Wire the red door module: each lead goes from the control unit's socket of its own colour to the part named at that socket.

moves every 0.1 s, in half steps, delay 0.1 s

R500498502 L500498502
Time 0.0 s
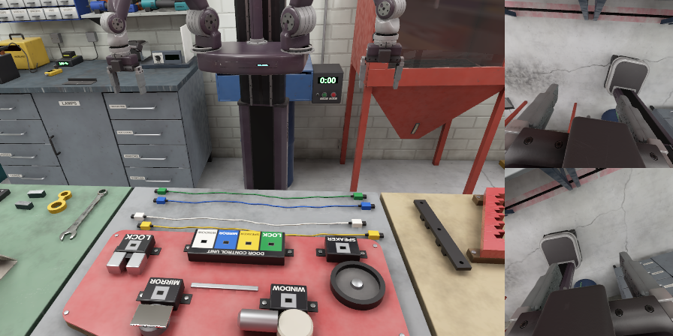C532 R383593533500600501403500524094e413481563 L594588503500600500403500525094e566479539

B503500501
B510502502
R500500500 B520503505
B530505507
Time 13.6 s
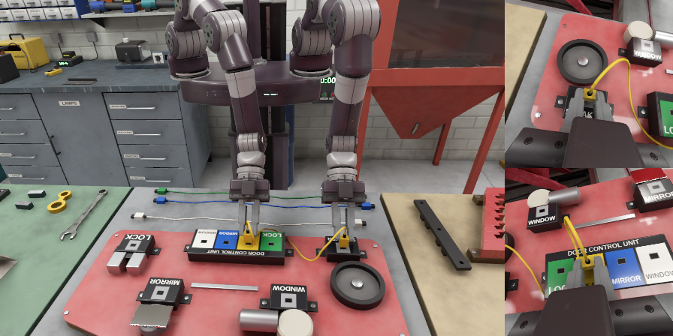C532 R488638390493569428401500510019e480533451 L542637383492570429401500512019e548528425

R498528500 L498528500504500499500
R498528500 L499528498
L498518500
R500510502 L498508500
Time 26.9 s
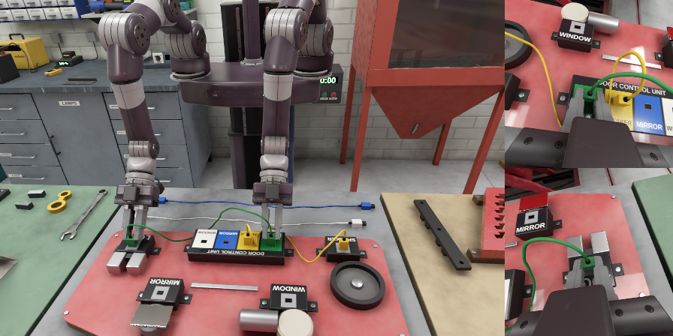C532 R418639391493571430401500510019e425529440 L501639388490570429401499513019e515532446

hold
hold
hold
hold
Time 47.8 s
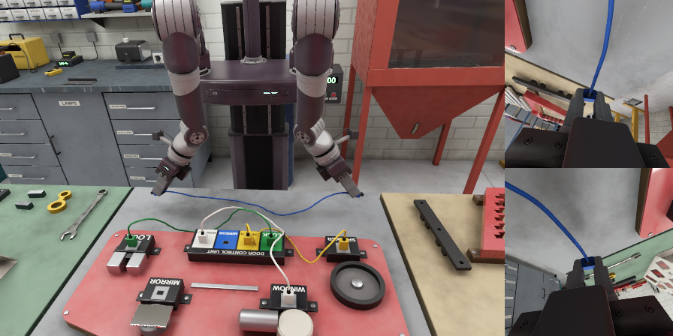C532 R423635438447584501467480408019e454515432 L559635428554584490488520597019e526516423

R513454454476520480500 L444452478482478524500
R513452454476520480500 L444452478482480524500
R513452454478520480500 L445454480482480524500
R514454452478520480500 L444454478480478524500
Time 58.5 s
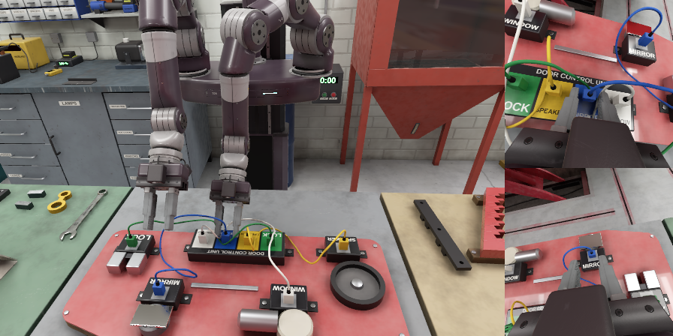C532 R445612369493570429401501510032e447508440 L474638391487569429401494512027e492530443

hold
hold
L501500502500500500473
hold
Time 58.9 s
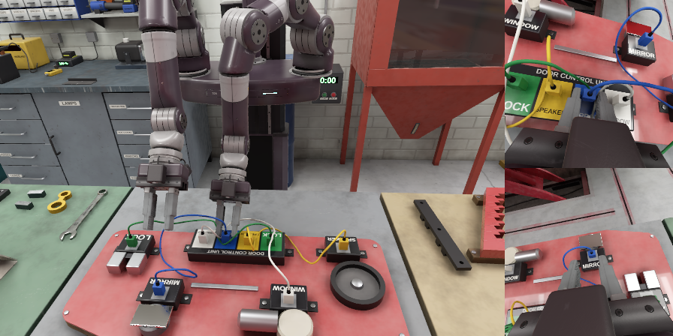C532 R445612369494570429401501510032e447508440 L474638391487569429401495512019e492530443

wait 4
L501492502
L501482502
L501474502
L501466502
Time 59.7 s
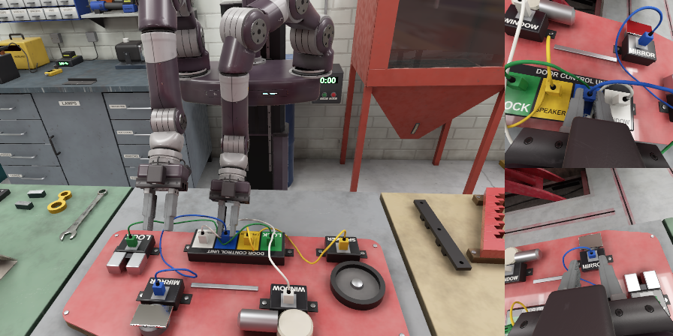C532 R444612368494571429401501510032e447508440 L474638391487570430401495512019e492528443

L501468502
L502480500
L500490498
hold
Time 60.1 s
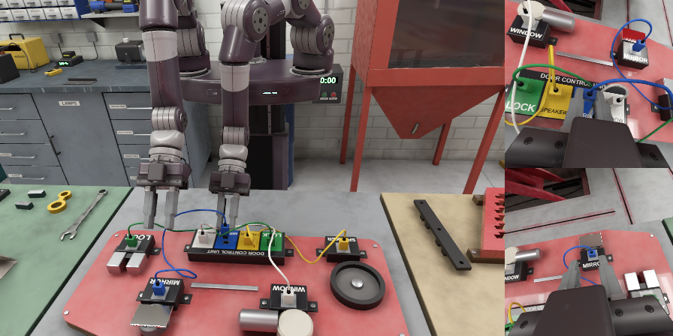C532 R445612369493570429401501510032e447508439 L474632391487569429401495513019e493524444

hold
hold
hold
hold
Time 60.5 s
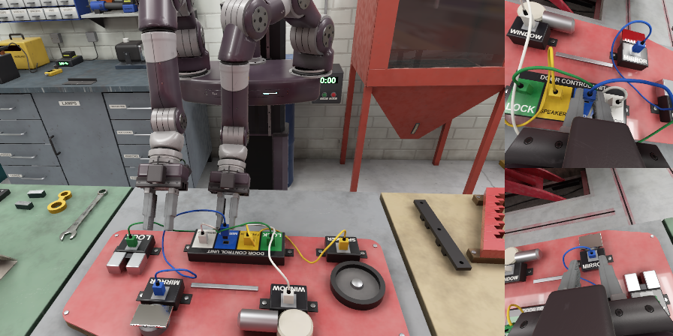C532 R445612369494570429401501510032e447508440 L474632391487569429401495512019e492524444

L500508502501500494500
L500516502500498490500
L500516502
L500514502500500498500
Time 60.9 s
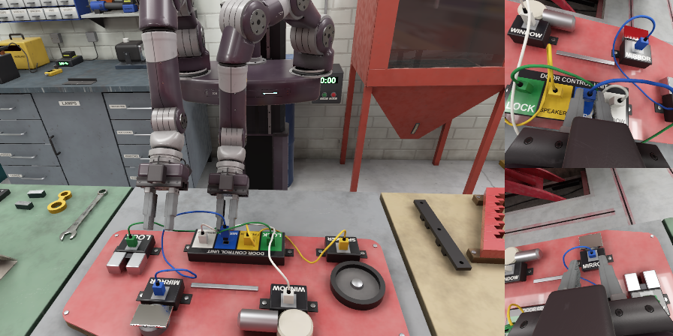C532 R445612369493570429401501510032e447508439 L474634391491570429401499511019e491527444

hold
hold
hold
hold
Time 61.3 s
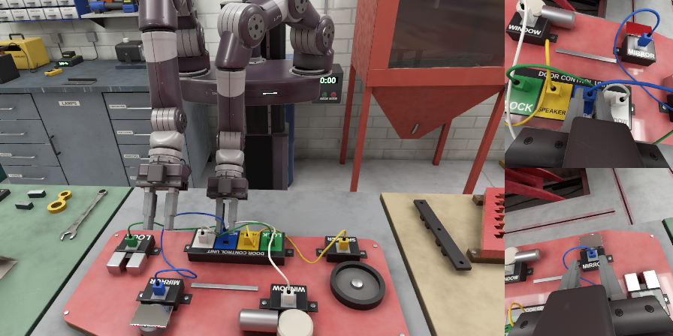C532 R445612369493570429401501510032e447508440 L474636391491570429401499512019e490527444

L502510500
L502522500500500498500
L501528502
L502530500
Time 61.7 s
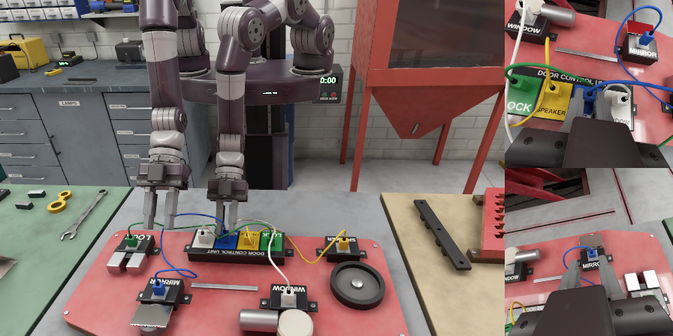C532 R445611369493570429401501510032e447508439 L474637391492569428401500512019e490530444

L502530500506502499500
L502524500
L501510502506500499500
L503500503504500499500
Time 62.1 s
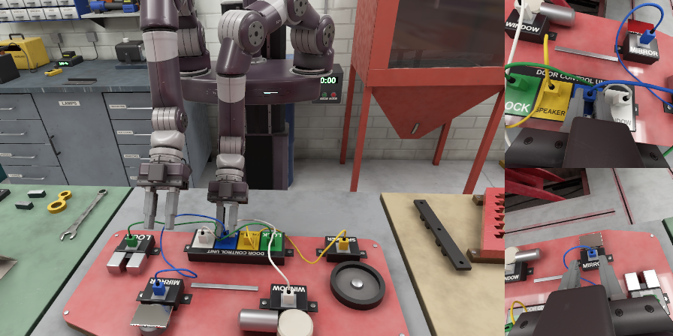C532 R445612369493570429401501510032e447508439 L474639391491569428401500512019e490531443

L503498505
L503498505500500500500
hold
hold
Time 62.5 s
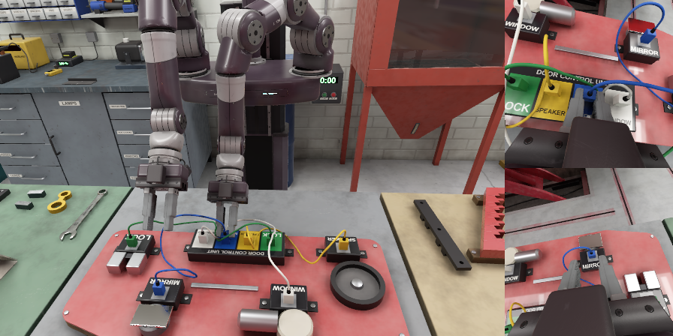C532 R445612369494570429401501510032e447508440 L474639391491570429401500512019e490530443

L501498504500500500513
hold
L501496502
hold
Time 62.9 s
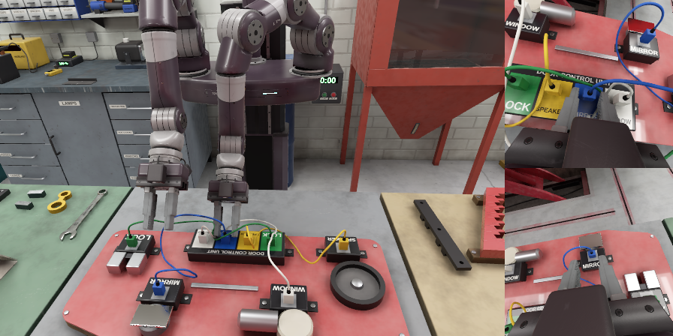C532 R445612369494570429401501510032e447508440 L474638391491570429401500512032e490530444

L501498502
L503486515
L504472528
L504454534
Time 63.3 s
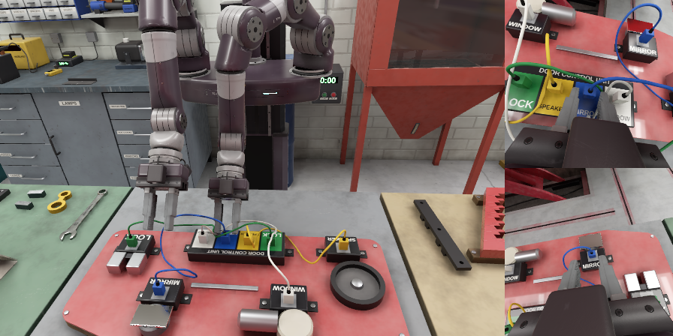C532 R445612369494570429401501510032e447508440 L474635394491570429401500512032e490527445

L506440536
L504424534
L503416530
L503422523
